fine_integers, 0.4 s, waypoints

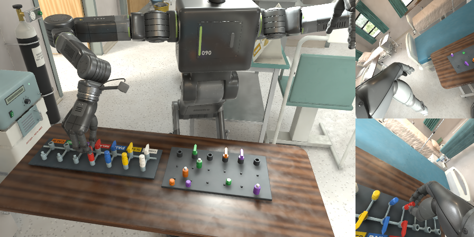R 420 -436 948, 0 0 -100, 90 -44 0, 6, tips 15 34 124, 23 55 125, 7 54 125, -10 43 56, -22 42 51. L 352 268 1226, 0 0 -100, -100 0 0, 96, tips 15 12 123, 21 -106 124, 4 -106 125, -13 -107 122, -28 -104 102. Base. Camera 1052 -239 1476, -82 8 -57, 9 100 0
42021,-43615,94765,26646,16606,25,558,1545,3405,12367,2347,5536,12520,682,5390,12496,-981,4255,5587,-2179,4159,5120,35231,26756,122620,-22226,22202,15,9600,1505,1198,12309,2108,-10567,12423,400,-10621,12529,-1253,-10688,12155,-2815,-10438,10221,0,0,0

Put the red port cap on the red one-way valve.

41993,-43691,93688,26656,16598,33,0,1640,4782,11898,2239,4898,12311,562,4712,12149,-990,4275,5552,-2111,4078,5147,35217,26748,122626,-22230,22204,19,9600,1505,1197,12309,2108,-10566,12423,400,-10621,12529,-1253,-10688,12155,-2815,-10438,10221,-3,1,-1
